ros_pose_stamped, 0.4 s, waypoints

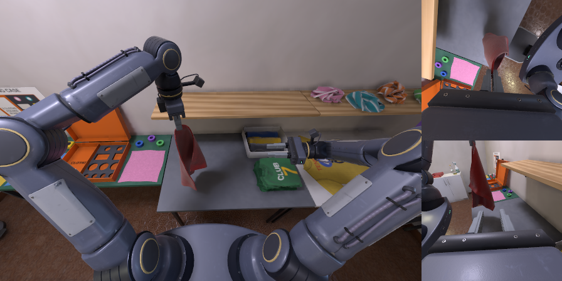R 425 -256 364, 18 95 -26, 98 -19 0, 36. L 424 114 507, 0 0 -100, -95 -33 0, 3. Base. Head 0 48. Camera 52 -1 844, 67 0 -74, 0 -100 0
right_pose: {position: {x: 0.4251, y: -0.2558, z: 0.3642}, orientation: {x: -0.614, y: -0.504, z: -0.468, w: 0.388}}
right_gripper: {position: 0.0360}
left_pose: {position: {x: 0.4239, y: 0.1140, z: 0.5074}, orientation: {x: -0.814, y: 0.580, z: 0.000, w: 0.002}}
left_gripper: {position: 0.0028}
base: {forward: 0.0000, left: 0.0000, turn_left: 0.000}
head: {pan: 0.002, tilt: 0.837}

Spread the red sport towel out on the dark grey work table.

right_pose: {position: {x: 0.4246, y: -0.2553, z: 0.3643}, orientation: {x: -0.616, y: -0.502, z: -0.470, w: 0.385}}
left_pose: {position: {x: 0.4238, y: 0.1136, z: 0.5074}, orientation: {x: -0.814, y: 0.580, z: -0.002, w: 0.000}}
left_gripper: {position: 0.0000}
base: {forward: 0.0000, left: 0.0002, turn_left: 0.000}
head: {pan: 0.005, tilt: 0.836}
